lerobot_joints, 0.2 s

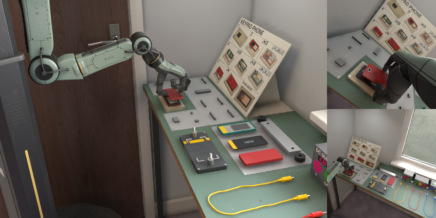R joints 24 -11 115 1 -67 -2, 473 -147 41, 0 0 -100, 93 -37 0, 26, tips 22 25 129, 22 88 130, 8 53 80, -13 50 71. Torso joints 721. Camera -404 -1189 667, 55 70 -45, 77 -64 -4
{"j1.pos": 23.6, "j2.pos": -11.3, "j3.pos": 115.1, "j4.pos": 1.0, "j5.pos": -66.8, "j6.pos": -1.8, "grip.pos": 23, "thumb_x.pos": 21.7, "thumb_y.pos": 24.7, "thumb_z.pos": 129.4, "index_x.pos": 22.4, "index_y.pos": 87.6, "index_z.pos": 130.1, "middle_x.pos": 8.1, "middle_y.pos": 52.7, "middle_z.pos": 80.0, "ring_x.pos": -13.3, "ring_y.pos": 49.9, "ring_z.pos": 71.1, "t1.pos": 720.6}

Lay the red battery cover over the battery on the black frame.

{"j1.pos": 20.8, "j2.pos": -12.6, "j3.pos": 114.8, "j4.pos": -3.5, "j5.pos": -65.1, "j6.pos": 5.0, "grip.pos": 9, "thumb_x.pos": 21.6, "thumb_y.pos": 28.2, "thumb_z.pos": 128.7, "index_x.pos": 22.9, "index_y.pos": 84.1, "index_z.pos": 128.8, "middle_x.pos": 8.1, "middle_y.pos": 52.7, "middle_z.pos": 80.8, "ring_x.pos": -13.3, "ring_y.pos": 49.9, "ring_z.pos": 71.0, "t1.pos": 720.7}
